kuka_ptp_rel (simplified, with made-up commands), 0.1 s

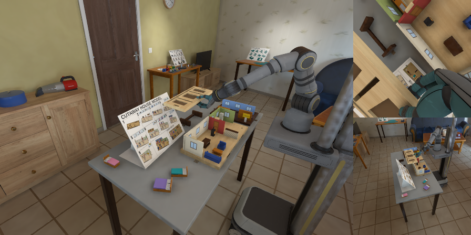R joints -65 27 -26 99 -56 29 -93, 547 273 272, 100 1 -2, -2 -5 -100, 10, tips 13 27 104, 20 50 104, 7 50 104. Torso joints 577. Base. Camera 112 1105 637, 51 -73 -46, -81 -58 2

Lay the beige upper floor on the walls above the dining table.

PTP_REL {A1 -4.93, A2 1.06, A3 -2.53, A4 4.67, A5 -5.05, A6 -0.80, A7 8.93}
GRIP(0.0)
SET_index({index_x 0.8, index_y 1.1, index_z 0.2})
